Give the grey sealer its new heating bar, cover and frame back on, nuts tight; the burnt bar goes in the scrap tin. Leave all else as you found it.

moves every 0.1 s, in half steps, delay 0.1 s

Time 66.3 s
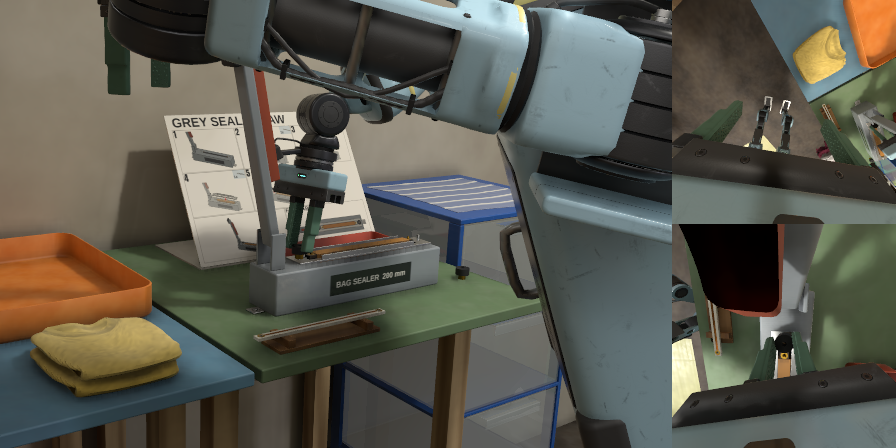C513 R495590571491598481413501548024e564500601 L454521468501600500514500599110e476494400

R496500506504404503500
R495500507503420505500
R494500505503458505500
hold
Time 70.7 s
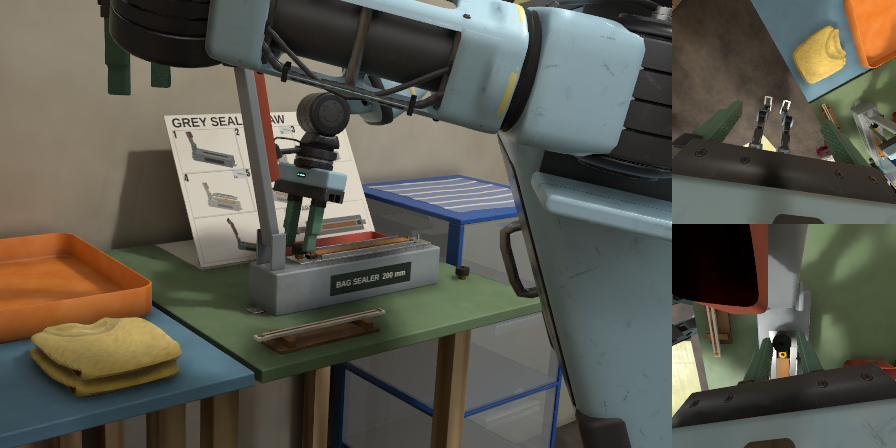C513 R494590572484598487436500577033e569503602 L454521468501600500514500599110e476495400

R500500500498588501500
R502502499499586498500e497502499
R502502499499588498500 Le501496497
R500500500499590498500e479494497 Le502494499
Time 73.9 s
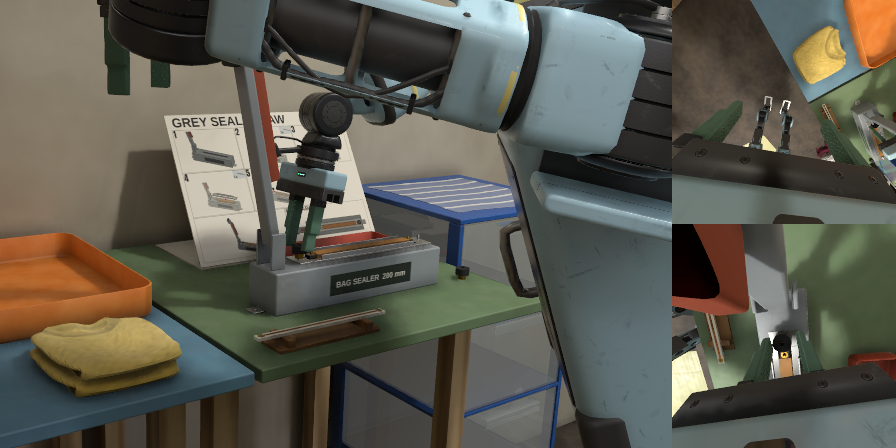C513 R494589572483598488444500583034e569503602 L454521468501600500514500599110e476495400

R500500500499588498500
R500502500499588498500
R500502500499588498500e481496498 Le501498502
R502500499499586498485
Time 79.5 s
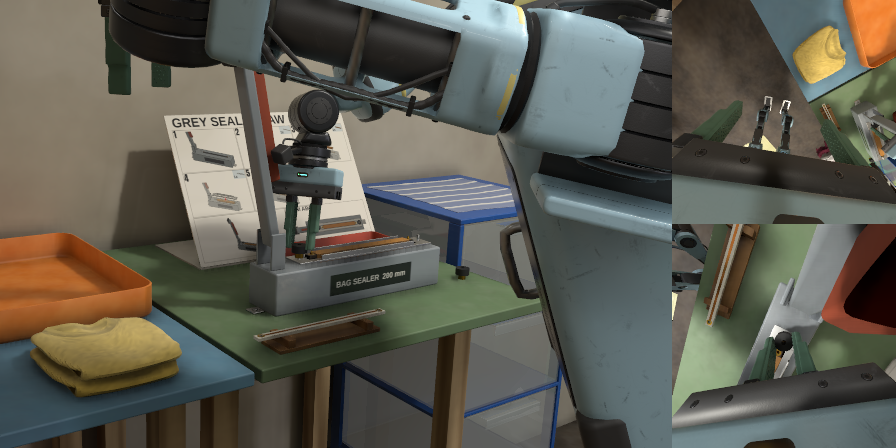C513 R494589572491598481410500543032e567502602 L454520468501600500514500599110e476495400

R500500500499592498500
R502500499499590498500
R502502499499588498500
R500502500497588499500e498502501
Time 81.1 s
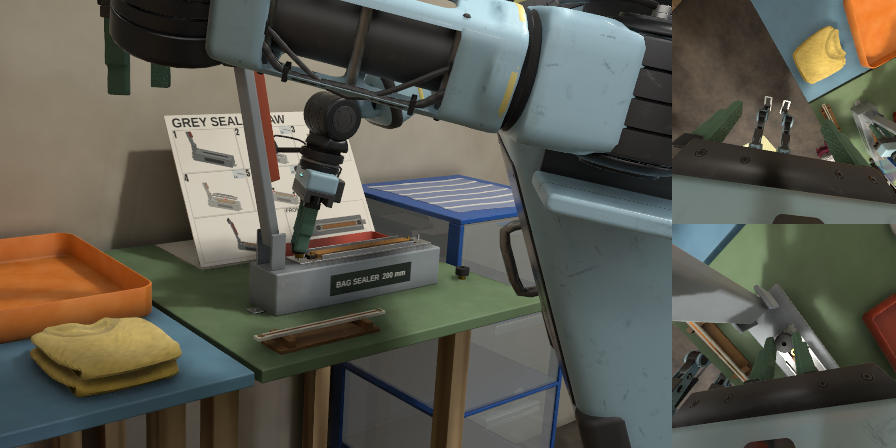C513 R494589571481598492464501593024e569503602 L454521468501600500514500599110e476495400

R497500504502412504500
R497500504502412504500
R497500504504410503500
R496500506505406504500
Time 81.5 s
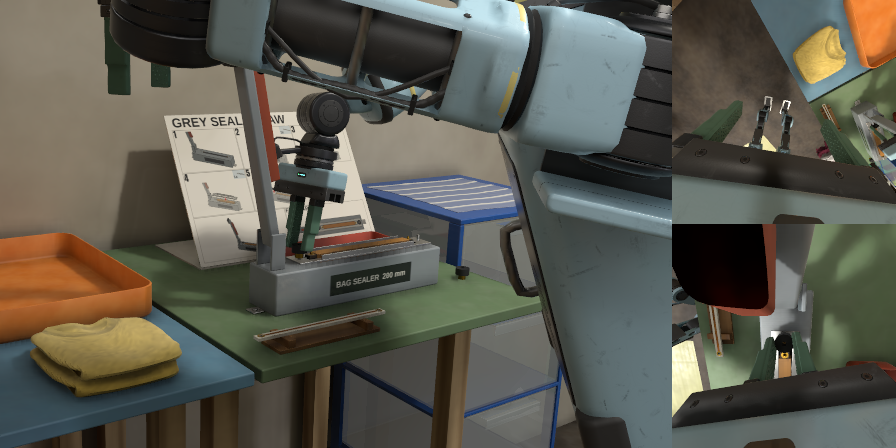C513 R495589571490598481414501551024e565500601 L454521468501600500514500599110e476495400

R496500506505402504500
R496500505505420504500
R494500505502456504500
R494500505502506504510
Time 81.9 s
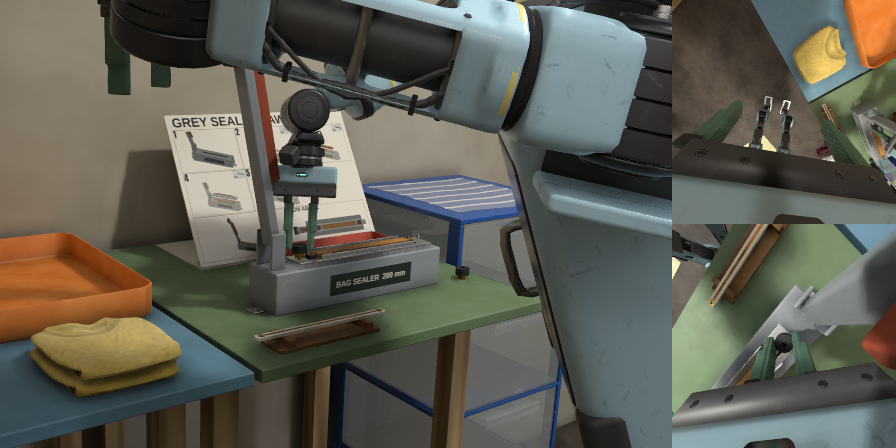C513 R495589571503598479400501491024e558498600 L454521468501600500514500599110e476495400

R494500505502560504500e531514509
R494500505501592502500e544522511
R501500502499598498500
R502498499499596498500
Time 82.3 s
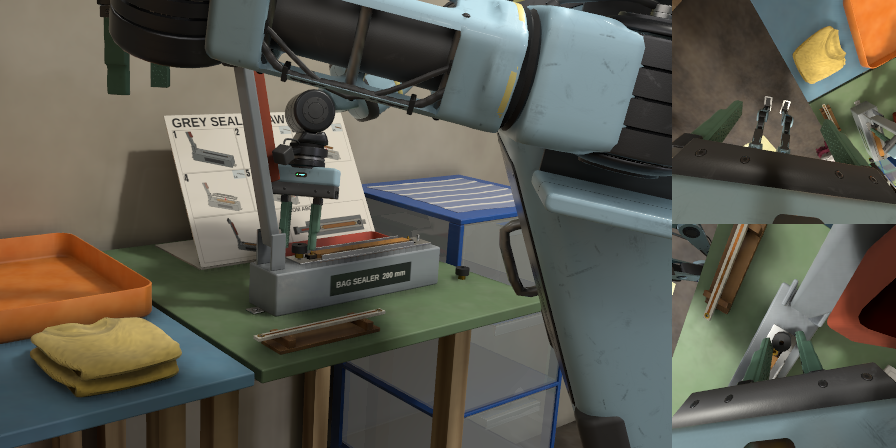C513 R494589572492598480407500536034e565501601 L454521468501600500514500599110e476495400

R499500498500590500500
R500500500499588498500
R500500500497588499500
R500500500497586499500
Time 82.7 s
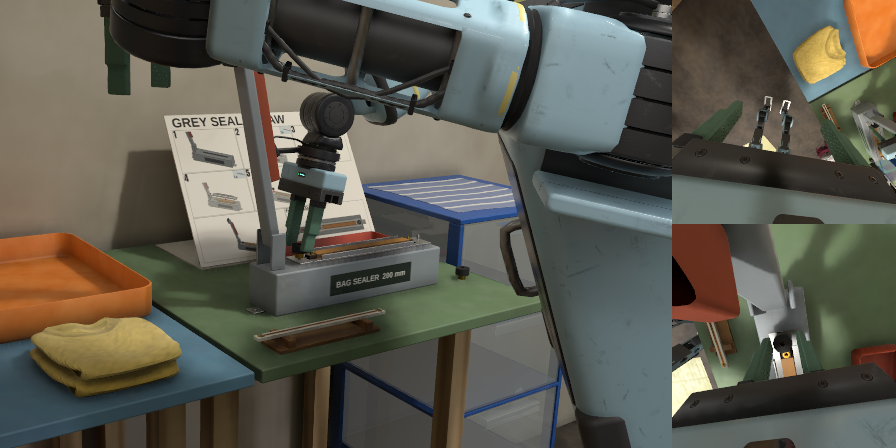C513 R494589572482598490450500587034e570503602 L454521468501600500514500599110e476495400

R502502499499586498500e494498501
R500500500499588498500e486500498 Le501494497
R500500500499590498500
R500500500499580498485
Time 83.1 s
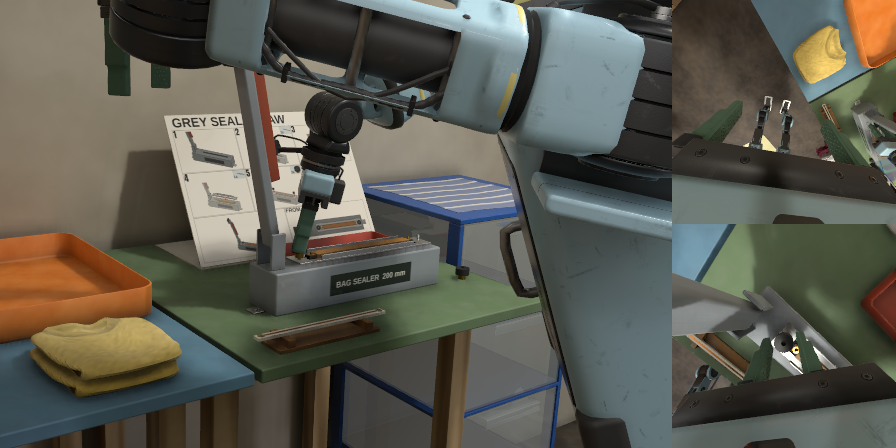C513 R494589572479598503514500599034e567502602 L454521468501600500514500599110e476494400

R502502499500550500500
R502500499500510500500
R499500498500462500500
R500500500500426500500
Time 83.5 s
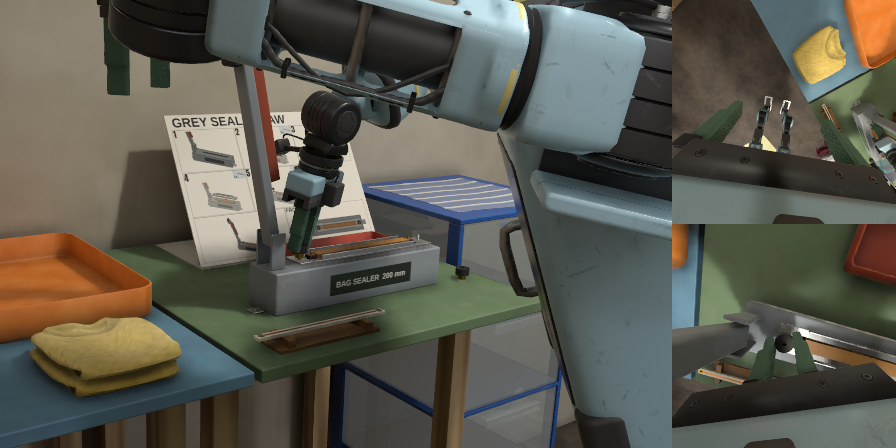C513 R494589572481598508538500593025e565501601 L454521468501600500514500599110e476494400

R500498500501414502500
R500498500501414502500
R499498503501412502500
R499498503501412502500
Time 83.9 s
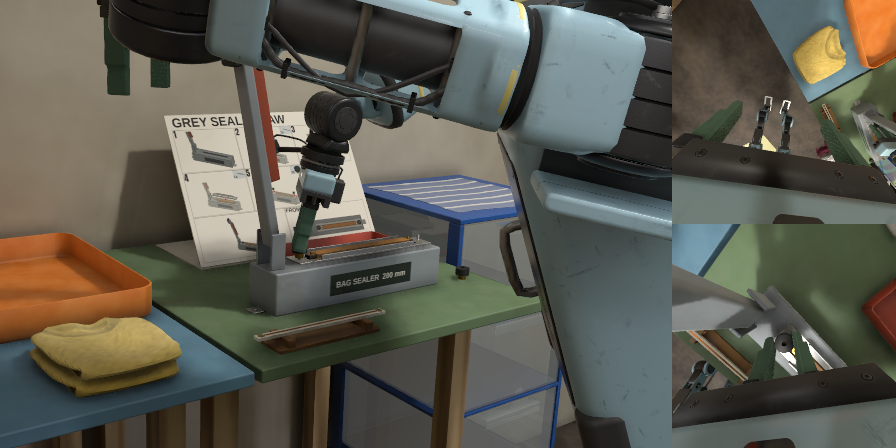C513 R494589571480598494475500597025e569503602 L454521468501600500514500599110e476494400

R499496503502412504500
R497496504504412503500
R497496504504412503500
R498496505504408503500
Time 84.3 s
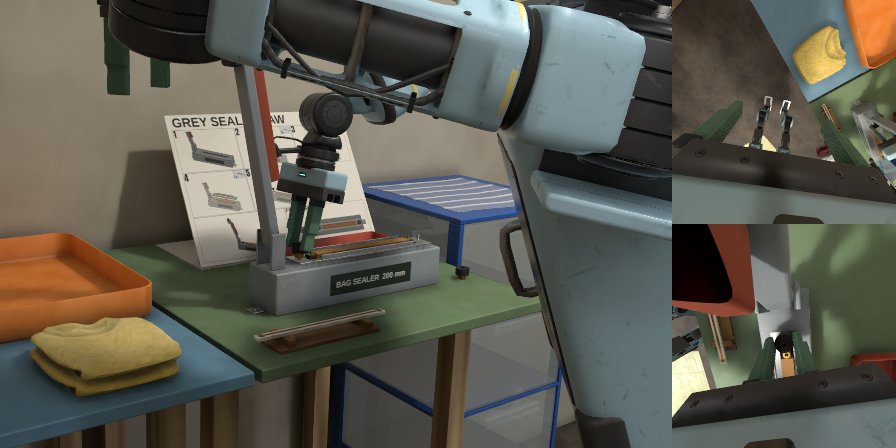C513 R495589571488598482420501560025e566500601 L454521468501600500514500599110e476494400

R496496506505404504500e470490498
R496496506505404504500e467498497
R494496505504428503500
R494496505502468504500
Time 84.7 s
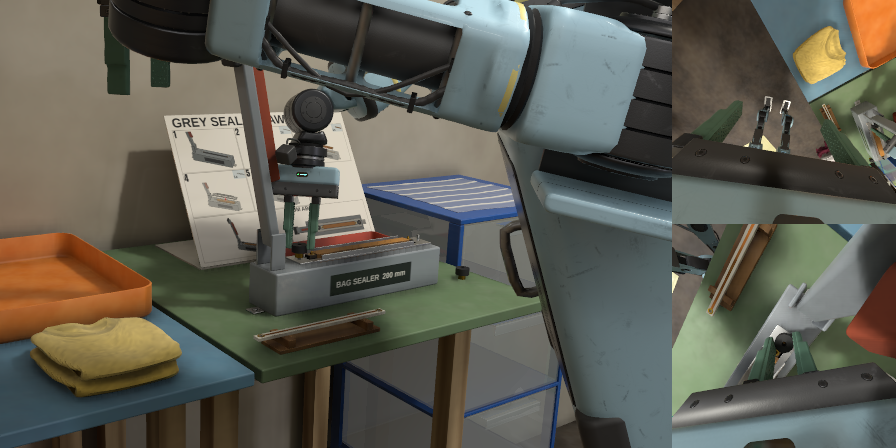C513 R495589571502598478400501495025e559499600 L454521468501600500514500599110e476495400

R494498505502492504500
hold
hold
R494498505
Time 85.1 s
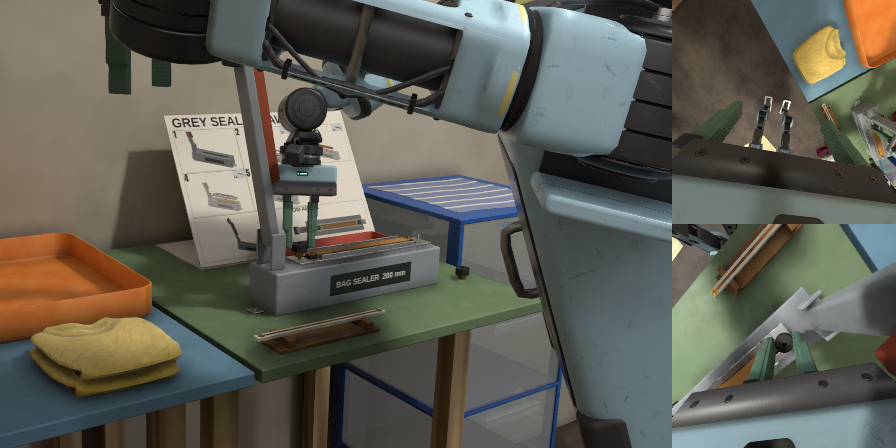C513 R495589571503598478401500486025e559499600 L454520468501600500514500599110e476495400

R494496505
R494494505
hold
hold
R492482506503504501500
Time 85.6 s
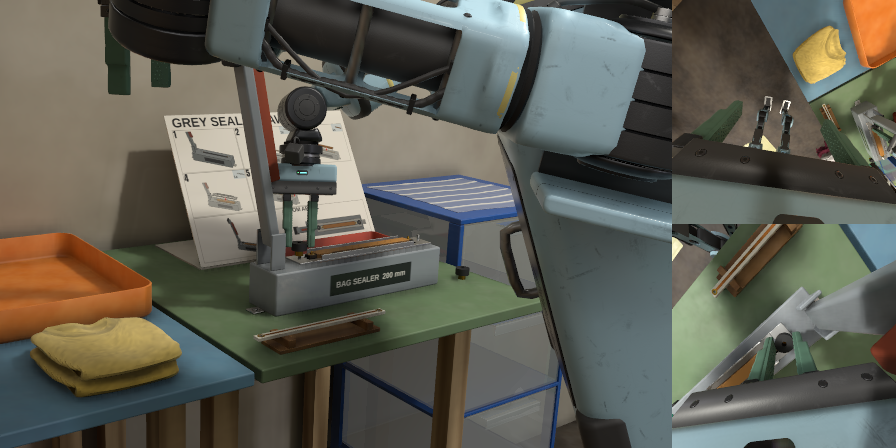C513 R495588571503598478401500486025e559499600 L454521468501600500514500599110e476495400

R488466513503510501500
R472466537501532502500
R459480557497554499500
R449498571497568499500
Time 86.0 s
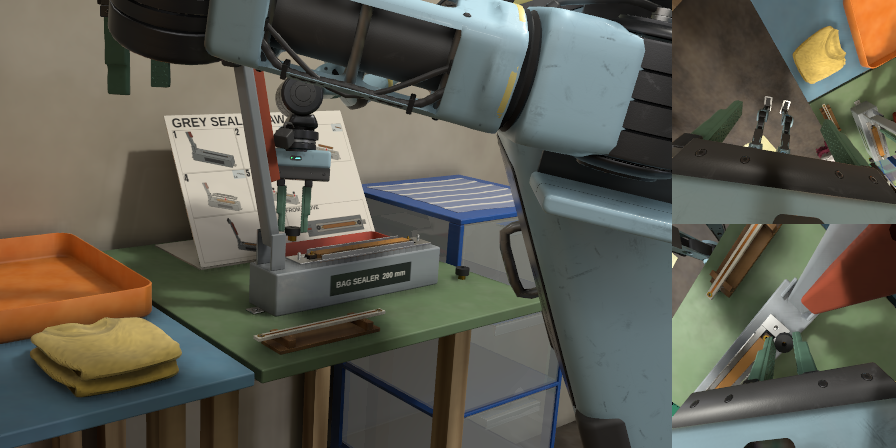C513 R489582578498598478400500509025e560498600 L454521468501600500514500599110e476495400

R448518574500570500500
R461546556500552500500
R477568530500530500500
R490580512
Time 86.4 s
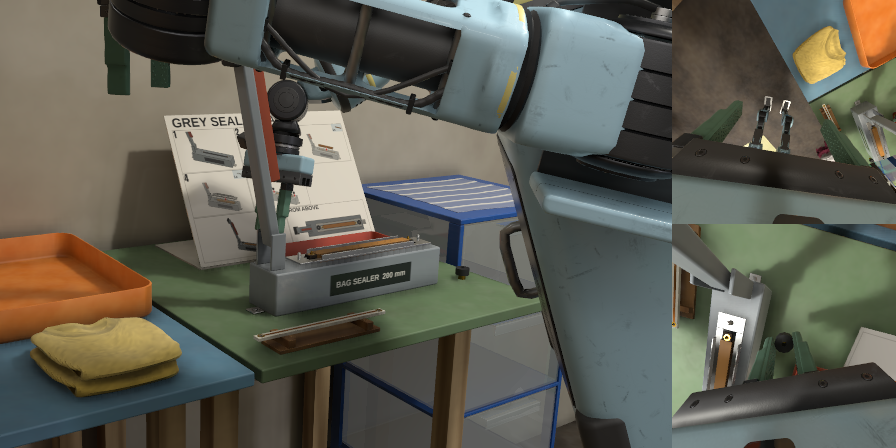C513 R481591590490598480412501547025e553499598 L454521468501600500514500599110e476495400

R497580504500504500500
R500568500
R499550498501500502500
R500534500
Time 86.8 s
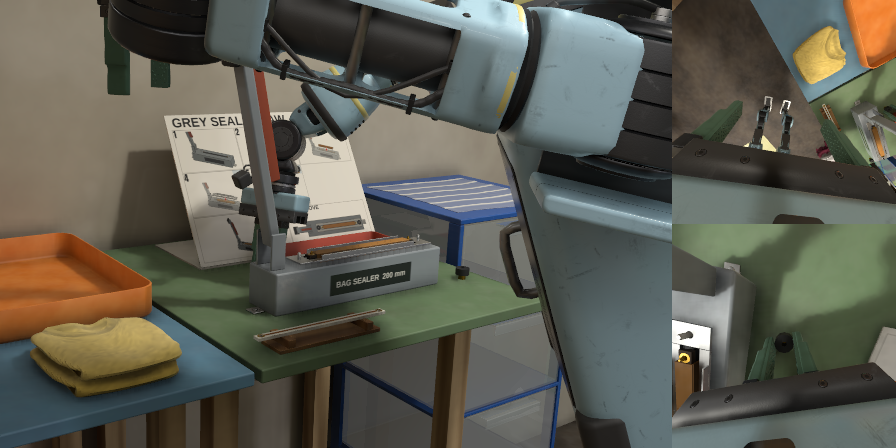C513 R480606590490598481412500548025e546504597 L454521468501600500514500599110e476495400

R502520499500500500515
R502510499
hold
R500500500
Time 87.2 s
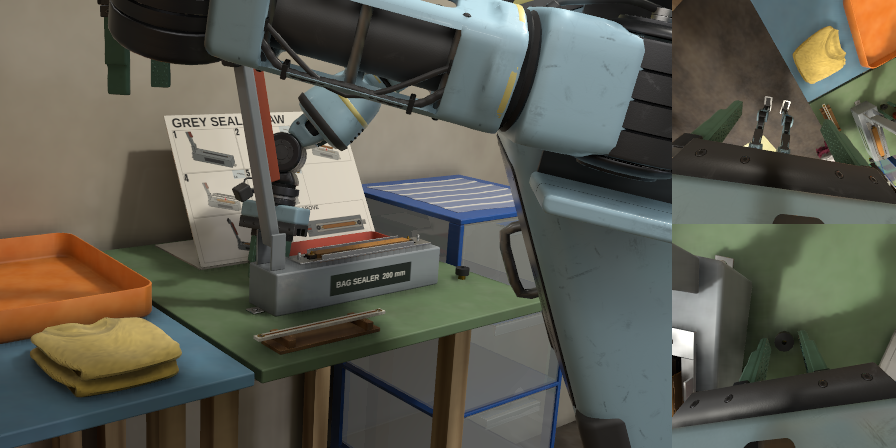C513 R481609590490598481412500548040e545506597 L454521468501600500514500599110e476495400

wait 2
R500484500
R500464500
R500444500
R503428501
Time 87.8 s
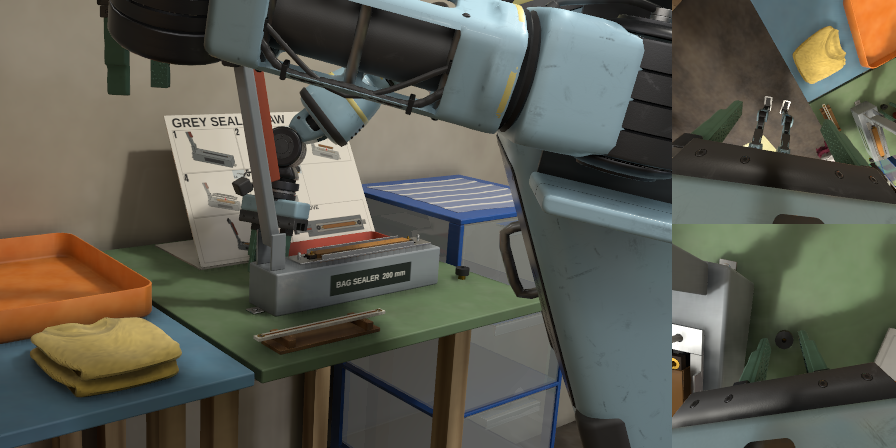C513 R481604590490598481412500548040e548503598 L454521468501600500514500599110e476495400

R514416502502502499500
R530418505504506498519
R559442510506514495500
R588474514508522494500
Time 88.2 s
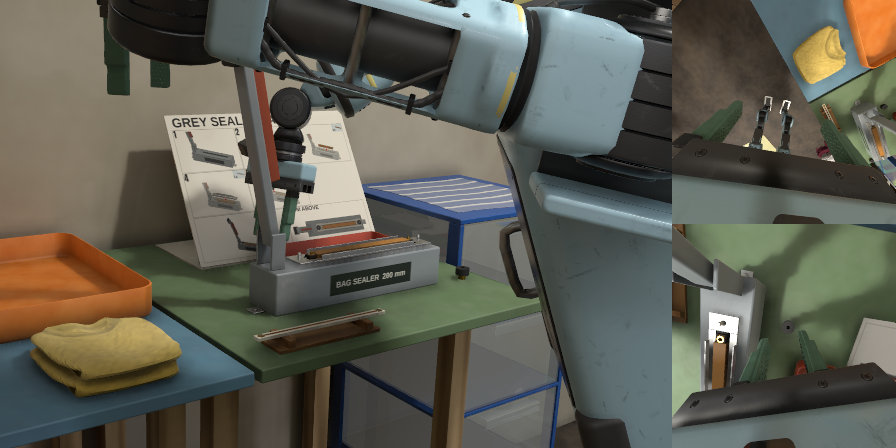C513 R485586591489598483414500551053e563499601 L454521468501600500514500599110e476495400

R598494513510524493500
R596502512509524491500e614622498
R598504513509524491500e602620480
R605504516510526488500e598598468
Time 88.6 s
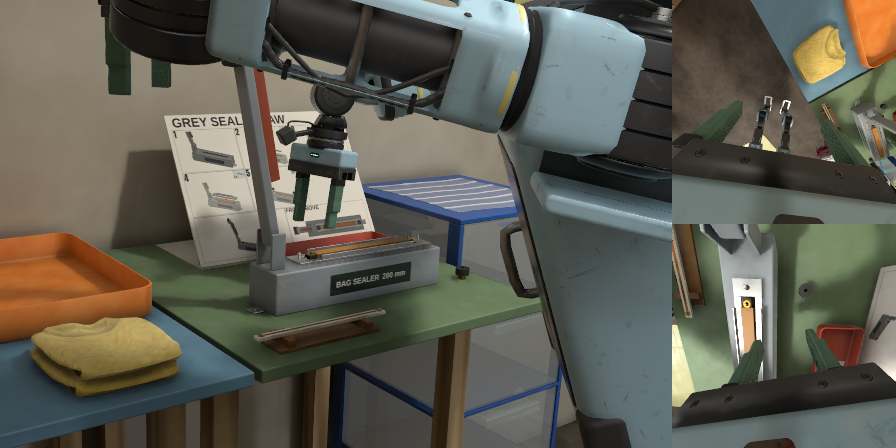C513 R505584594492599491425500566059e589523601 L454520468501600500514500599110e476494400

R599504514510526488500e585576464
R591504512508524489500e571556464
R571504511504518491500
R548502507504512494500
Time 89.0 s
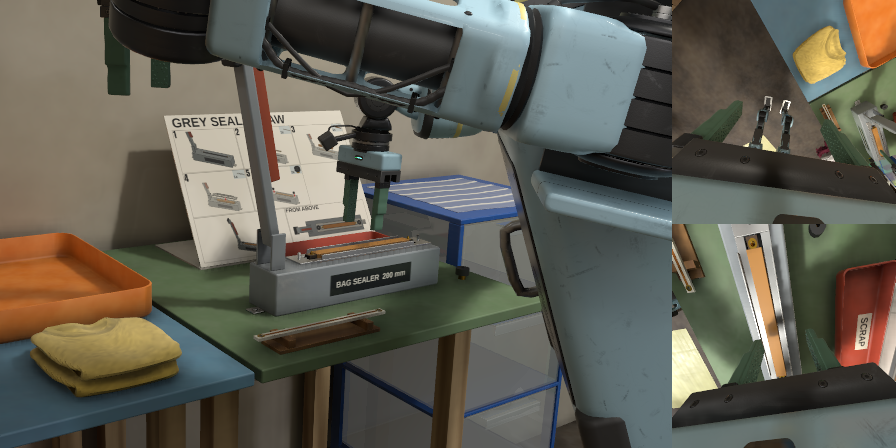C513 R525585597498600498438500579059e604536593 L454521468501600500514500599110e476495400

R525500505
R510502502
hold
hold
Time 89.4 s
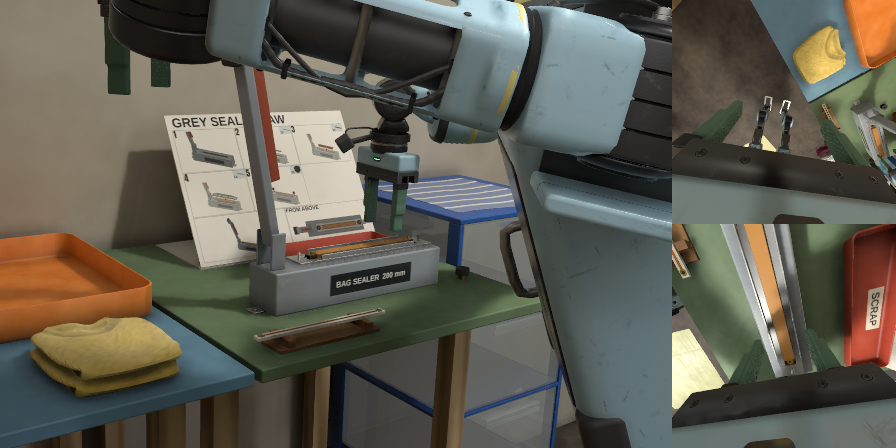C513 R530585597499600500441500581059e607537592 L454521468501600500514500599110e476494400

R488510490
R478520480
R473526478500498500500
R477528480499498498500
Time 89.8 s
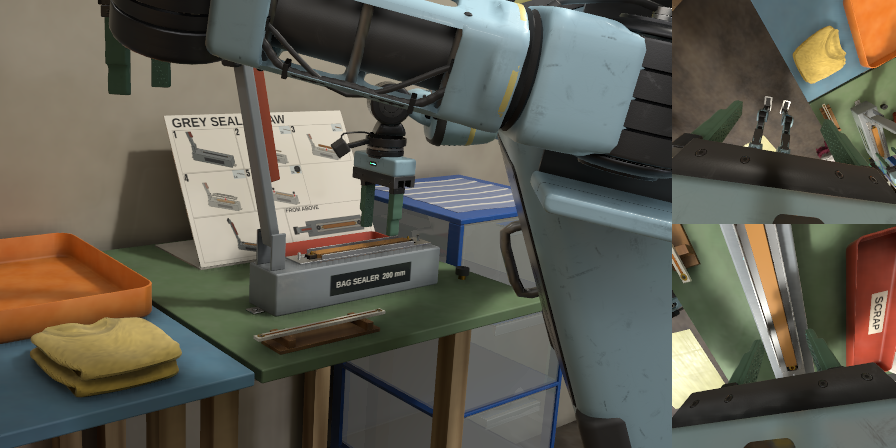C513 R527588595500600500441500581059e604536594 L454521468501600500514500599110e476494400

R486526487
R495524494
hold
R500504500
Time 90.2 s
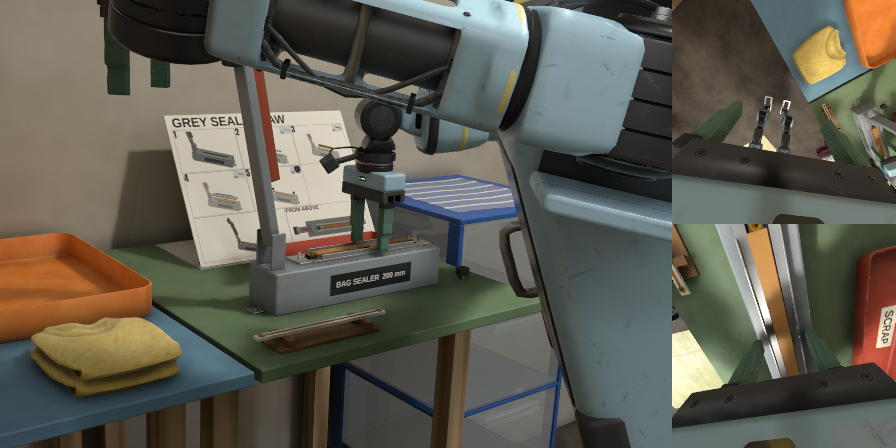C513 R525594592501600500440501580059e601534595 L454521468501600500514500599110e476494400

hold
R500500500500500500476
hold
hold
hold
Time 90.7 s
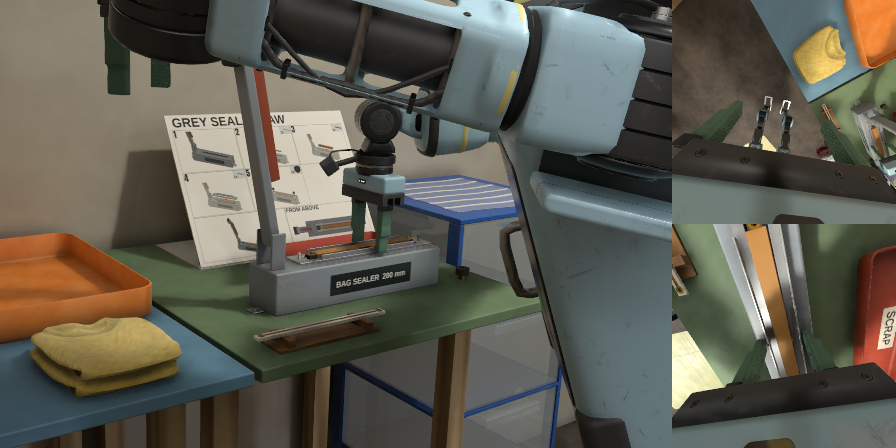C513 R524594592500600500440500580044e601534595 L454521468501600500514500599110e476494400

hold
hold
R500486500
R504470498
R518460495
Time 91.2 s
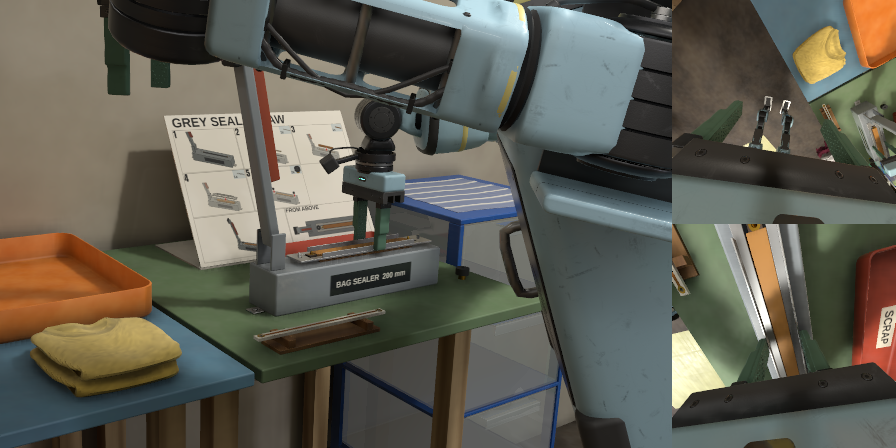C513 R525591592500600500440500580044e601535595 L454521468501600500514500599110e476494400

R537460490
R563472486
R585486481
R596496478e593514439
